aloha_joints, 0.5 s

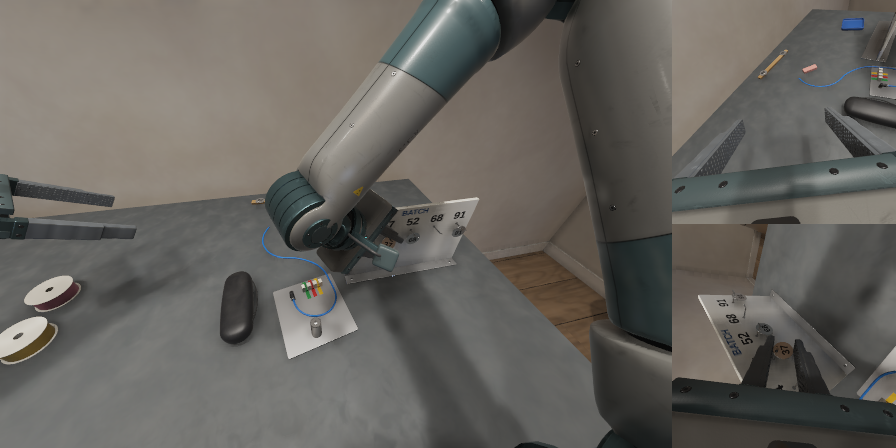R joints 137 7 -120 135 -76 92 -96, 444 -174 120, 38 -63 -67, -25 63 -73, 31. L joints 44 75 -12 120 -77 72 -12, 553 353 181, 53 -58 -62, -77 -64 -6, 128. Torso joints 504. Camera 138 -12 441, 77 -13 -63, -16 -99 0
[0.759, 1.301, -0.209, 2.087, -1.338, 1.263, -0.208, 1.00, 2.393, 0.118, -2.099, 2.357, -1.319, 1.597, -1.667, 0.24, 0.504]

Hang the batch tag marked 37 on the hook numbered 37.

[0.760, 1.301, -0.209, 2.086, -1.338, 1.263, -0.208, 1.00, 2.391, 0.114, -2.102, 2.359, -1.329, 1.597, -1.658, 0.38, 0.504]
